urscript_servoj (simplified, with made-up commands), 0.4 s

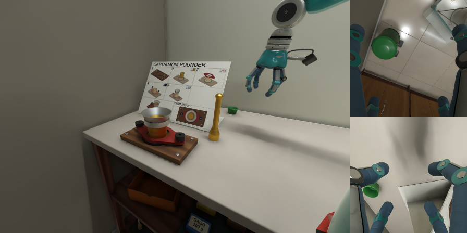R joints 63 120 -80 111 103 -64 -43, 308 -599 173, 11 -7 -99, 67 74 2, 67, tips 0 -40 123, 40 0 123, 0 40 123, -40 0 122. L joints 75 80 -39 120 -68 110 -28, 351 319 320, 0 0 -100, 0 -100 0, 126, tips 0 73 123, 73 0 123, 0 -73 123, -73 0 123. Torso joints 453. Base. Head -40 23. Camera 147 -59 263, 71 -59 -39, -64 -77 0
right: servoj([1.0955, 2.0933, -1.3897, 1.9322, 1.7913, -1.1158, -0.7479])
right: rq_move(119)
right: set_thumb([0.000, -0.040, 0.123])
right: set_index([0.040, 0.000, 0.123])
right: set_middle([0.000, 0.040, 0.123])
right: set_ring([-0.040, 0.000, 0.122])
left: servoj([1.3137, 1.4047, -0.6858, 2.0895, -1.1783, 1.9225, -0.4860])
left: rq_move(0)
left: set_thumb([0.000, 0.073, 0.123])
left: set_index([0.073, 0.000, 0.123])
left: set_middle([0.000, -0.073, 0.123])
left: set_ring([-0.073, 0.000, 0.123])
set_torso([0.453])
set_base([0.000, 0.000, 0.0000])
set_head([-0.6958, 0.3960])

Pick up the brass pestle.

right: servoj([1.1511, 1.9188, -1.2115, 2.0441, 1.7962, -1.3483, 0.0254])
right: rq_move(118)
right: set_thumb([0.000, -0.041, 0.123])
right: set_middle([0.000, 0.041, 0.123])
right: set_ring([-0.040, 0.000, 0.123])
